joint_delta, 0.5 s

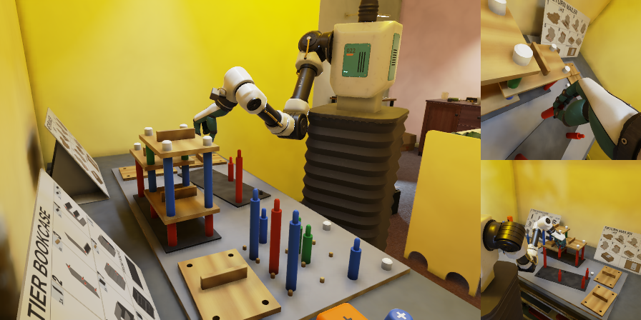R joints 31 -3 89 -43 -108 65, 497 -312 196, 1 -1 -100, 15 -99 1, 0, tips 16 39 124, 24 52 125, 6 56 125, -10 43 56, -22 42 50. Torso joints 447. Base. Camera 1234 345 450, -78 -55 -30, -58 81 1

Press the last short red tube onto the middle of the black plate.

R336574627599570455499t498514495i499496499m499489494r500499500l500500500 B500500500
